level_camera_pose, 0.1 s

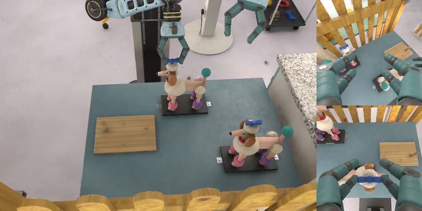R 53 665 665, 4 84 -55, -100 1 -5, 37, tips 19 -27 131, 19 27 131, -19 30 132, -19 -30 132. L 243 506 611, -33 69 -64, -89 0 46, 54, tips 19 35 131, 19 -35 131, -19 -35 131, -19 35 131. Base. Camera 981, 0 82 57, 100 0 0
R513666416504584445400501495037t500500500i500500500m500500500r500500500 L561626403467569436411500546054t500500500i500500500m500500500r500500500 B500500500

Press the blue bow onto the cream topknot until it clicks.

R513667416504584445400501495038m500458482r500541482
